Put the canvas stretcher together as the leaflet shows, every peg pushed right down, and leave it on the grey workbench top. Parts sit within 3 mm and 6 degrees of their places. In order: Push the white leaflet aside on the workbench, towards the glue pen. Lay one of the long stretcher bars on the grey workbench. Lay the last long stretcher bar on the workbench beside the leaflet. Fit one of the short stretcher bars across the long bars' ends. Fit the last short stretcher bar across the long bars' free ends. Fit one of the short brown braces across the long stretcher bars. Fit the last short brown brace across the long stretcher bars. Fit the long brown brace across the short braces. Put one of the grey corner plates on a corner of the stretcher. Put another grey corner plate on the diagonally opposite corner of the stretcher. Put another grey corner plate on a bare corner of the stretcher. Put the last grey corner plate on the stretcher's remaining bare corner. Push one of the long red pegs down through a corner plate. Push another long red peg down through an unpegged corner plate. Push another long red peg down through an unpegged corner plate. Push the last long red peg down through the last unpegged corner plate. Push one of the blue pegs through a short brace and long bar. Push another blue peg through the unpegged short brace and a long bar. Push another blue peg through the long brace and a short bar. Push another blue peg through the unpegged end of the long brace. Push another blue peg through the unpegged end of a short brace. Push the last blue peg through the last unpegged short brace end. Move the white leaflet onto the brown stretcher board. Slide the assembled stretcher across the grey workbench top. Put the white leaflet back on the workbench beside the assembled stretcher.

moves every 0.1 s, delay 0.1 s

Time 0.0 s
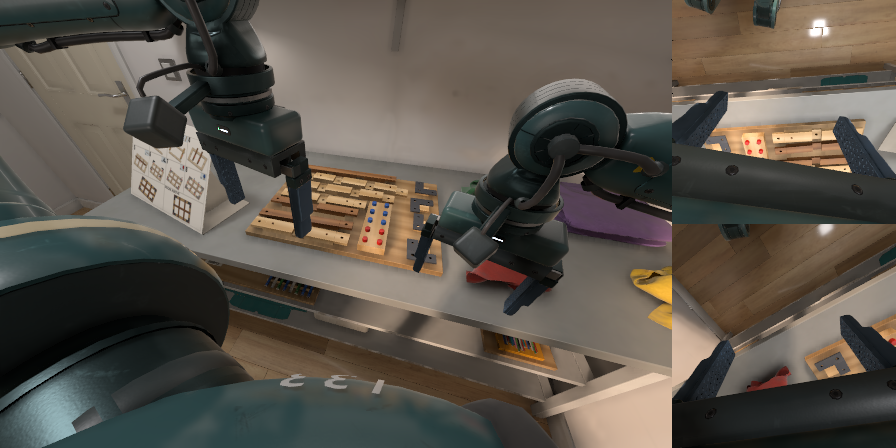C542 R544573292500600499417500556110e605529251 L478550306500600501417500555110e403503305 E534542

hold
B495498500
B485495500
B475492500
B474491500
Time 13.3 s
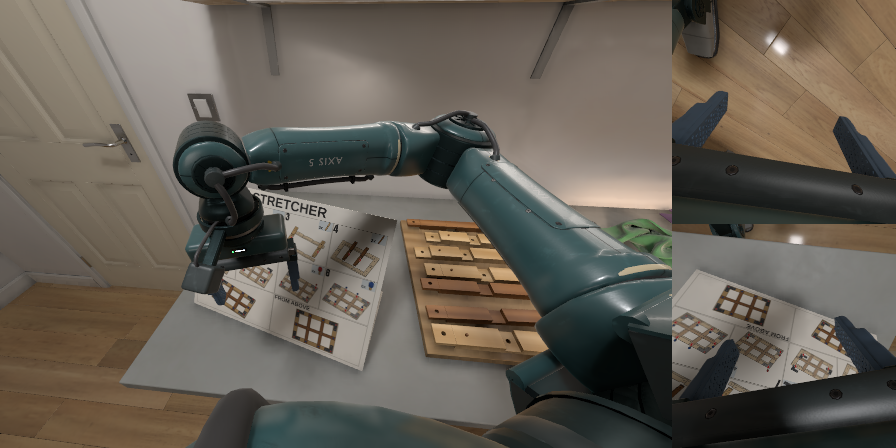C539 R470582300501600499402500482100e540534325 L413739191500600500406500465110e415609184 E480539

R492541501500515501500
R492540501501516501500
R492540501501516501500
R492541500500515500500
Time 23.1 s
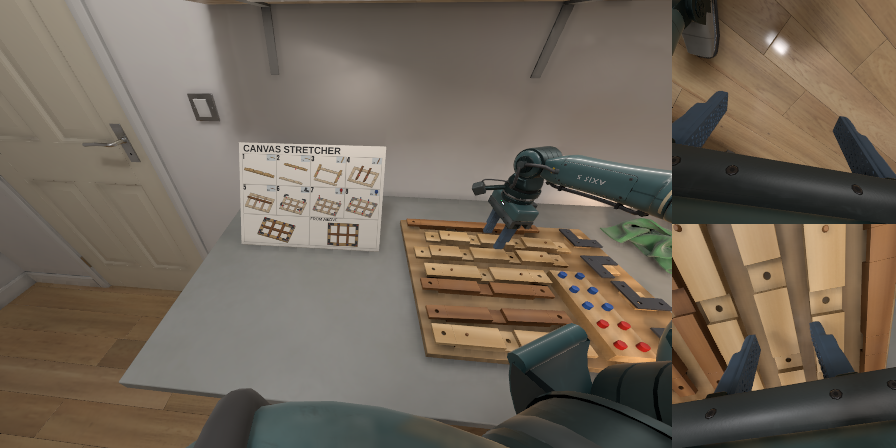C539 R606609359499600500509500600053e619540287 L413738191500600500406500465110e414608183 E480539

R505500500500500499500
hold
R499500500
hold
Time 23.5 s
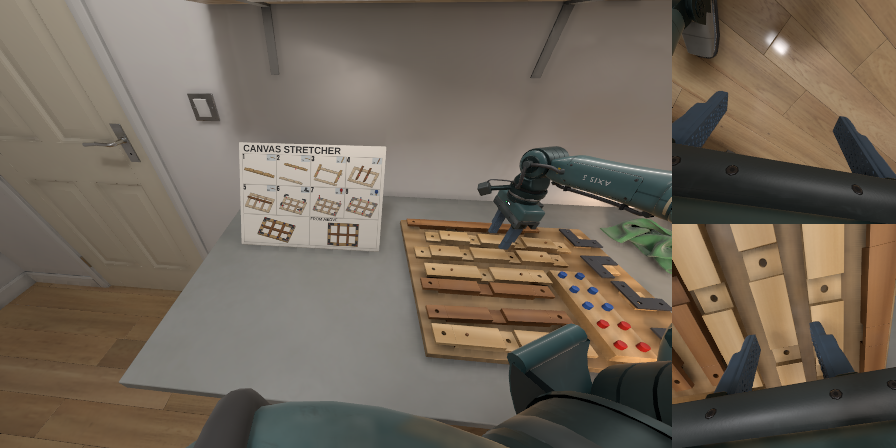C539 R608609359500600500509500600053e620540286 L413738191500600500406500465110e414608183 E480539

hold
hold
R499499501
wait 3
R499511498
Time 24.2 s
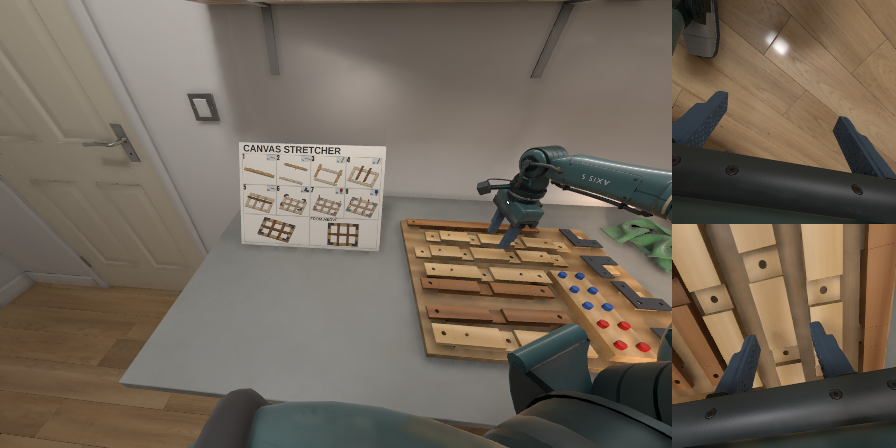C539 R608608360500600500509500600053e619540287 L413738191500600500406500465110e414608183 E480539

R498522495
R499529495501499499500
R499530496502498498500
R499529498
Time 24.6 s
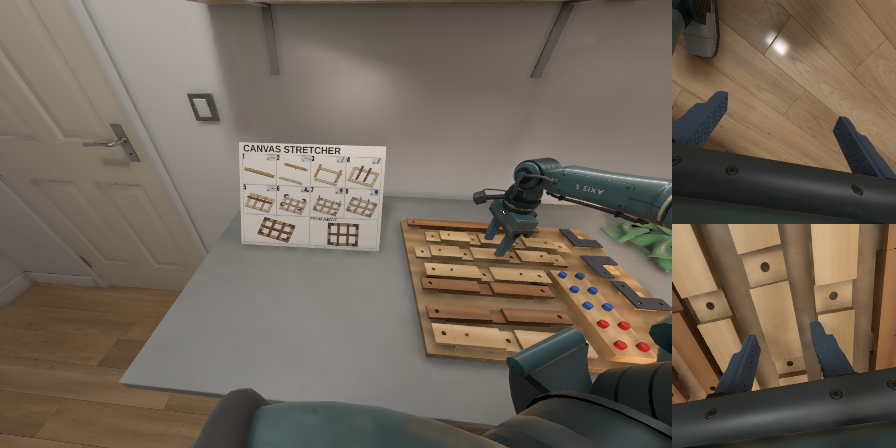C539 R607616358501600501508499600053e619541286 L413738191500600500406500465110e414608183 E480539

R499524499
R500514500
hold
hold
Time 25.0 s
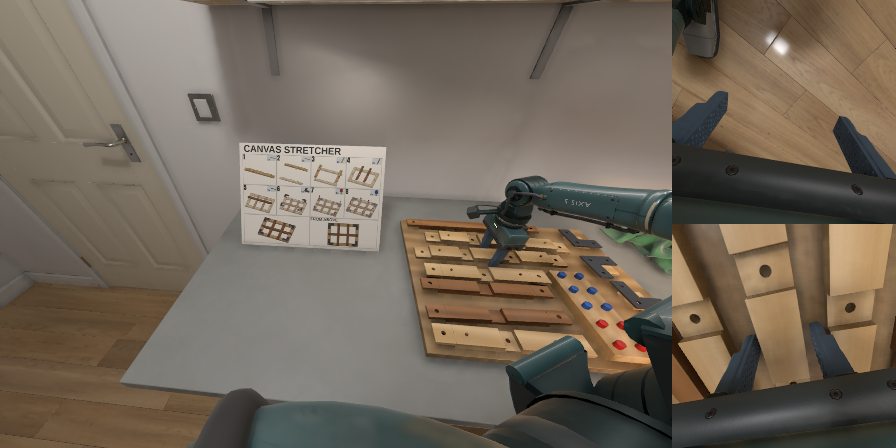C539 R607624358502600502507498600052e619542289 L413738191500600500406500465110e415608183 E480539

R501495499
R501482499
R501471501
R500469500
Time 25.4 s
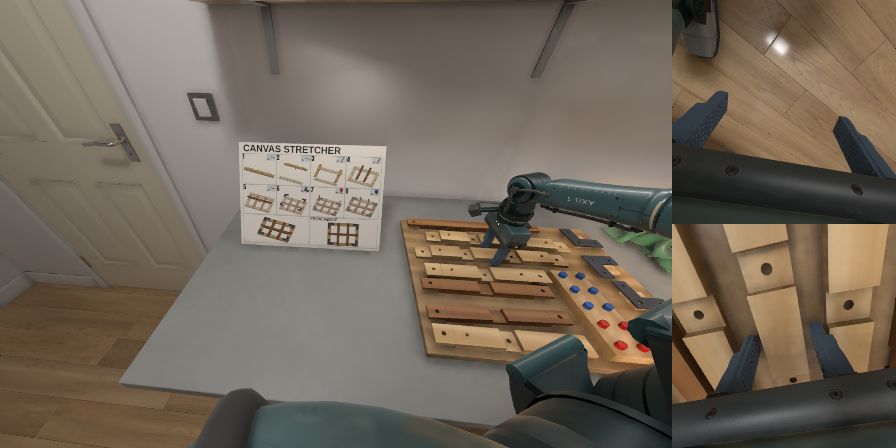C539 R607621357502600501507499600053e619542286 L413738191500600500406500465110e414608183 E480539

R500475500
R500483500500501500500
R500491500
hold
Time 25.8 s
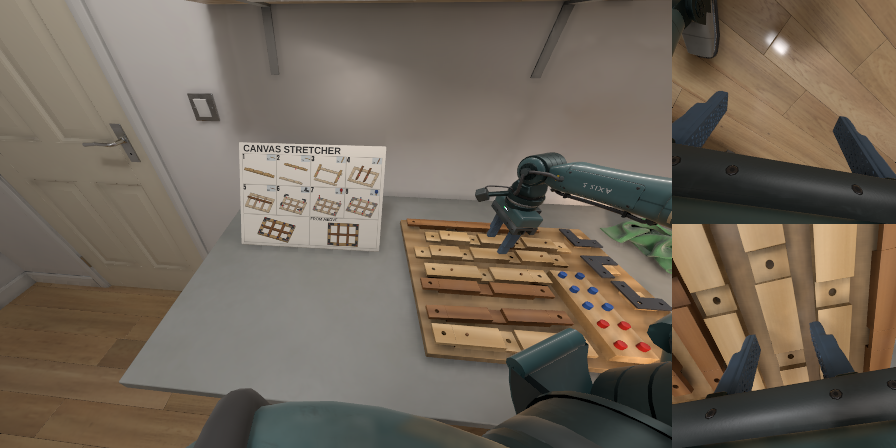C539 R607610357502600502508498600053e621541284 L413738191500600500406500465110e414608183 E480539

hold
hold
hold
R500510500
R499520500
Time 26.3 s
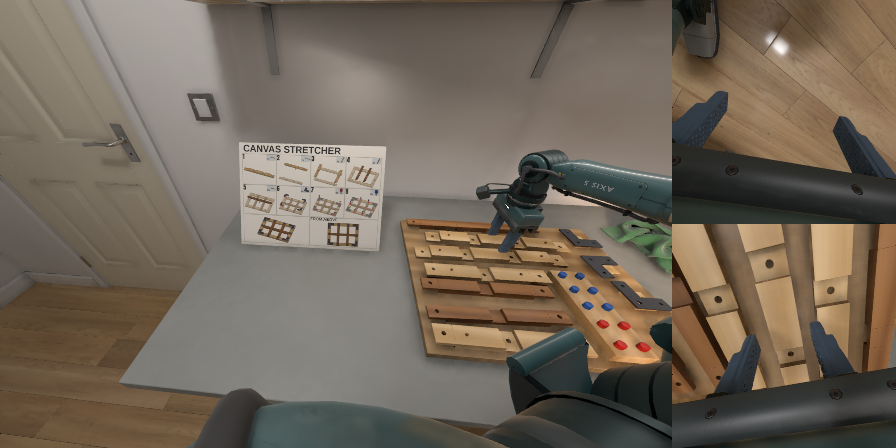C539 R607610358502600502508498600053e621541284 L413738191500600500406500465110e414608183 E480539

R499527500
R499529500500499500500
R499527500
R499522500
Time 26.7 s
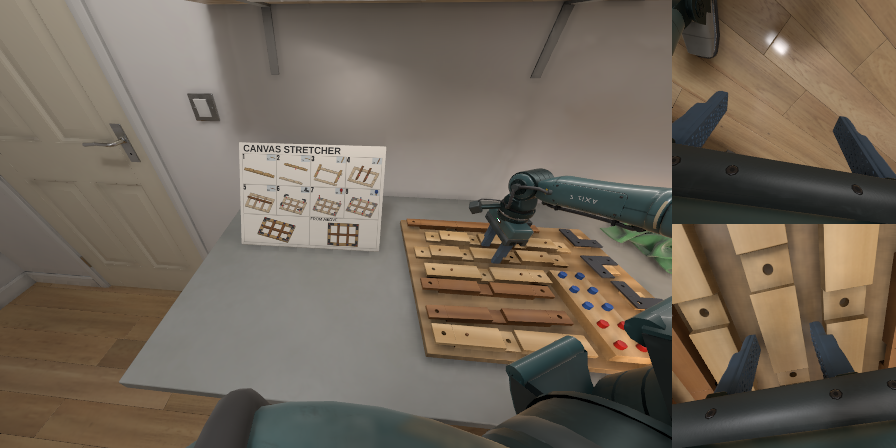C539 R607621357502600501507498600053e620542286 L413738191500600500406500465110e414608183 E480539

R500512500
Re499498503
hold
hold
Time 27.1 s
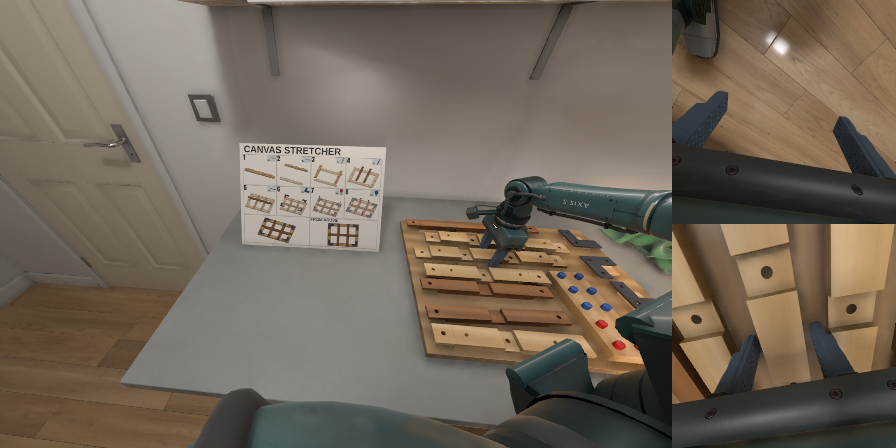C539 R607625358502600501507499600053e619543289 L413739191500600500406500465110e415609184 E480539

R500496500
R500485500
R501479500
R500482500
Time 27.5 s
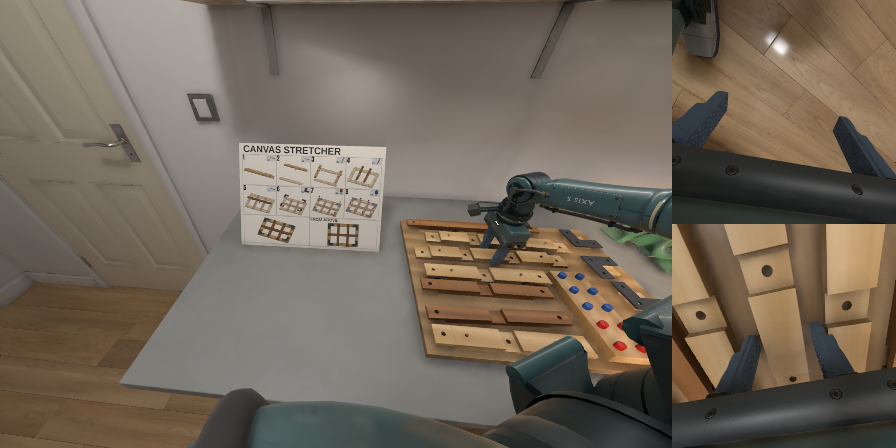C539 R607621357502600501507499600053e619542287 L413739191500600500406500465110e415609184 E480539

R500491500
hold
hold
R500500500
R500501500
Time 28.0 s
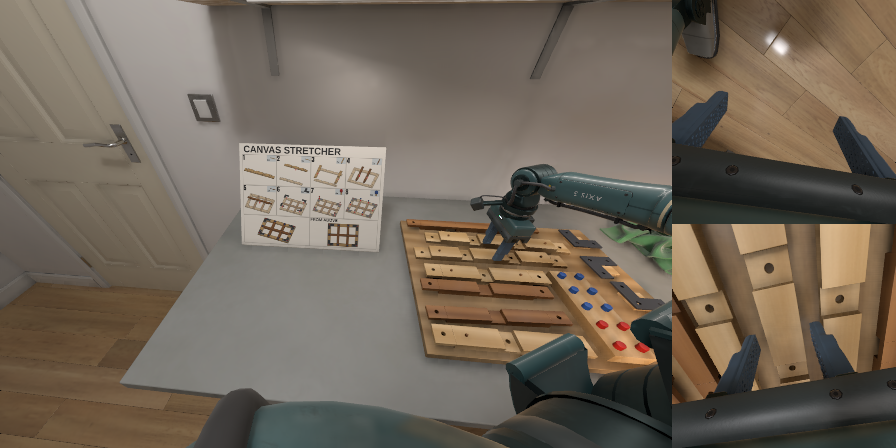C539 R607617357502600502507498600053e620542286 L413739191500600500406500465110e415609184 E480539

R500508499500501500500
R500516499
R500519500500501500500
R500518500
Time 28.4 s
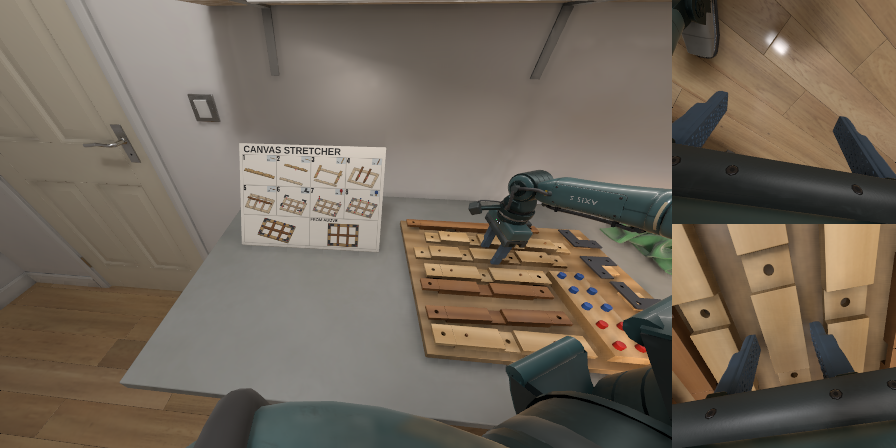C539 R607622357502600502508498600053e620542286 L413739191500600500406500465110e415609184 E480539

R500511499
hold
hold
R500493500
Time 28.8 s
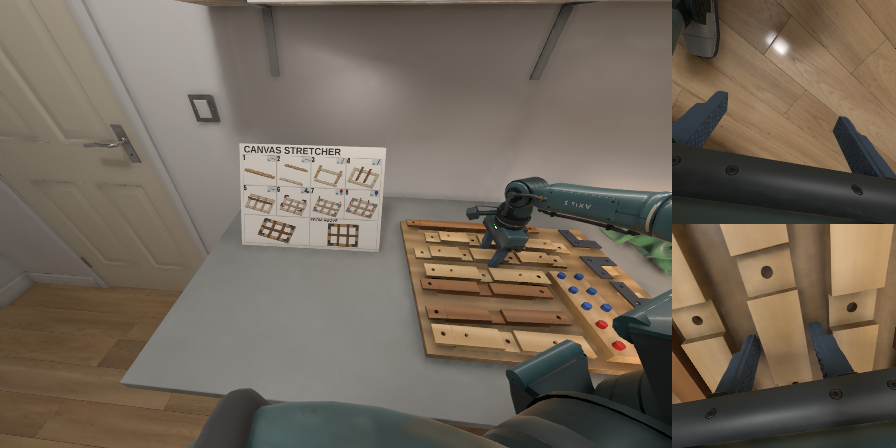C539 R607625357502600502509498600052e619543288 L413739191500600500406500465110e415609184 E480539

R500483500
R500479500
R500483499
R500490500
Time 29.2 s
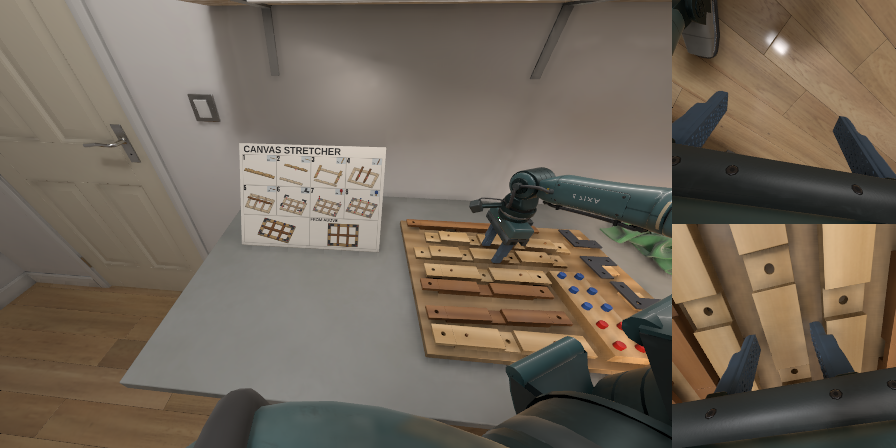C539 R607618357502600502509498600053e620542286 L413739191500600500406500465110e415609184 E480539

hold
hold
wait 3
R500501500
hold
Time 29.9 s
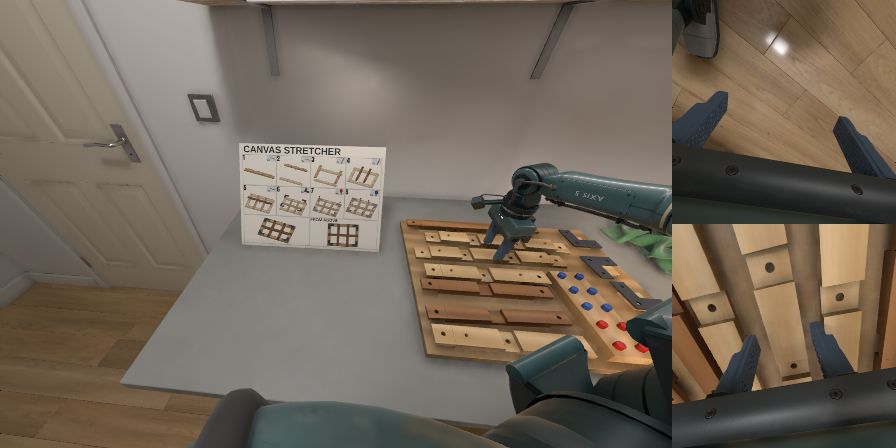C539 R607616357502600502509498600053e620542285 L413739191500600500406500465110e415609184 E480539

hold
hold
R500508500
R500517500
R500521500
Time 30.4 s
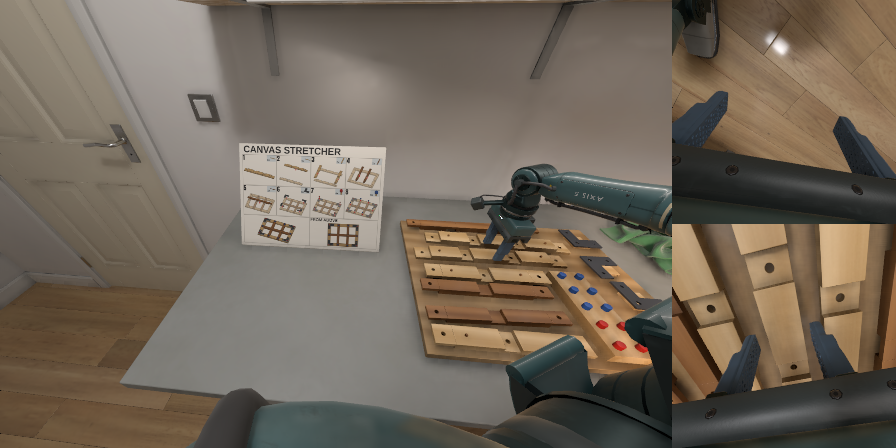C539 R607618357502600502509498600053e620542285 L413739191500600500406500465110e415609184 E480539

R500519500
R500511500
hold
hold
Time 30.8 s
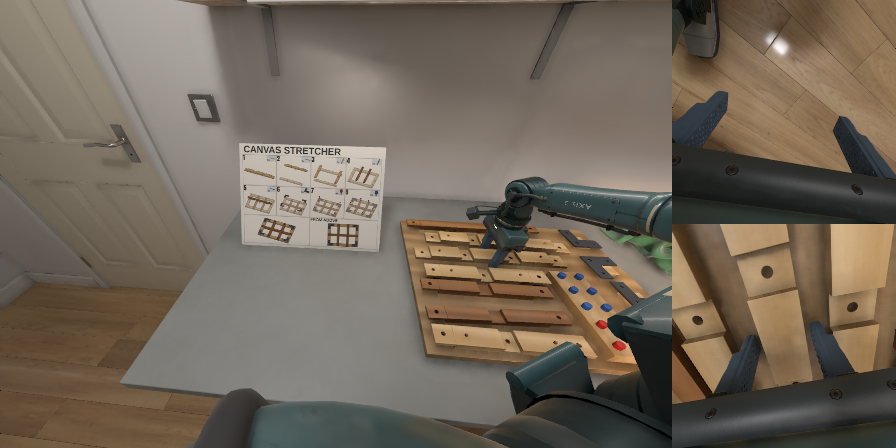C539 R607624357502600502509498600052e619543288 L413739191500600500406500465110e415609184 E480539

R500493500
R500483499
R500478500
R500482500
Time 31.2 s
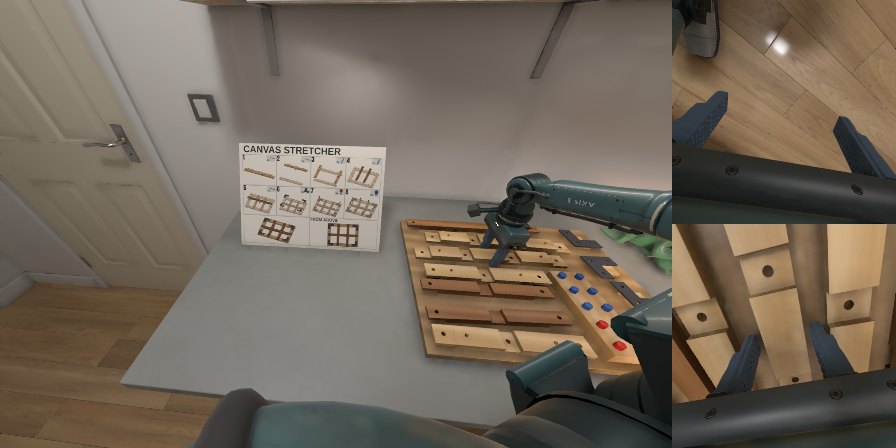C539 R607621357502600501508498600053e620542286 L413739191500600500406500465110e415609184 E480539

R500491500
R500497500
hold
hold
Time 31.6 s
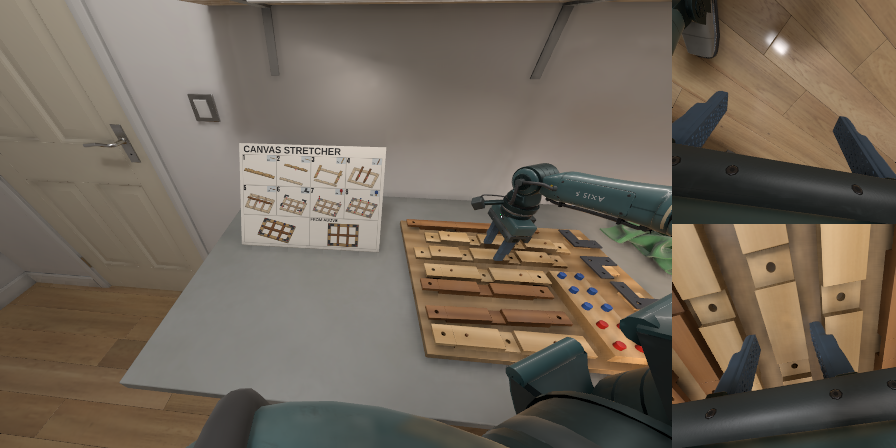C539 R607616357502600502508498600053e620542285 L413739191500600500406500465110e415609184 E480539

R500508501499501501500
R500515501497501502500
R500519501
R500517501
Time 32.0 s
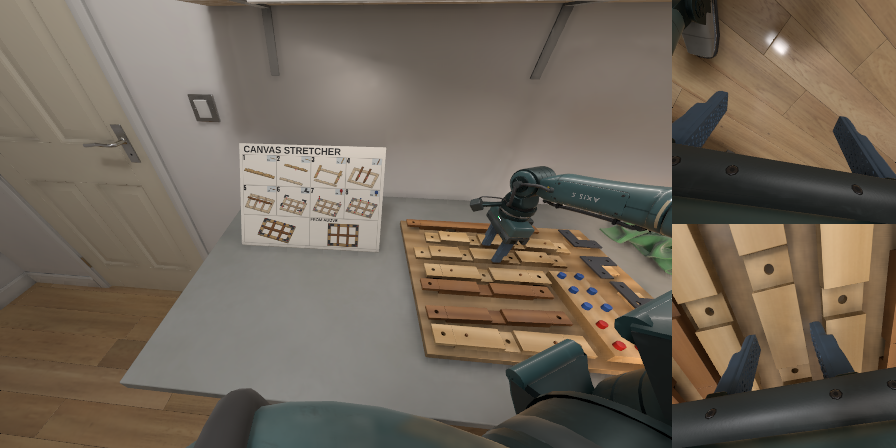C539 R607619357501600500509500600053e619542287 L413739191500600500406500465110e415609184 E480539

R500510500
hold
hold
hold
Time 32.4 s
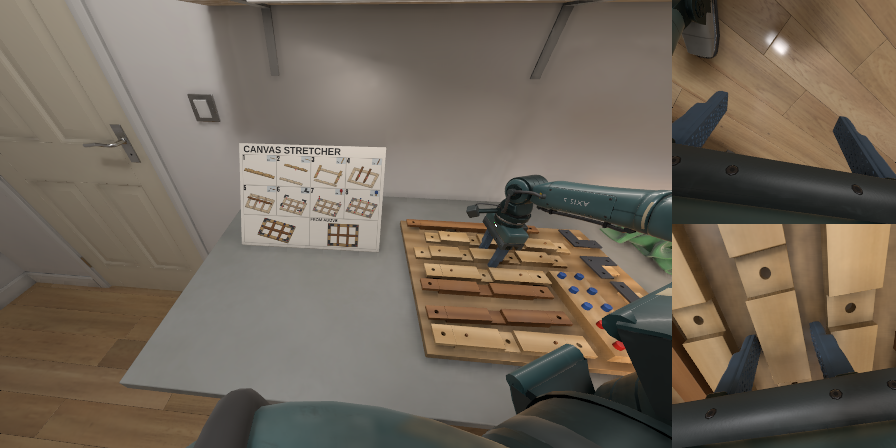C539 R607624357500600499509501600053e618543289 L413739191500600500406500465110e415609184 E480539

R500500500500500500460
R500500500500500500460
R500500500500500500460
R500500500500500500460
R500500500500500500490
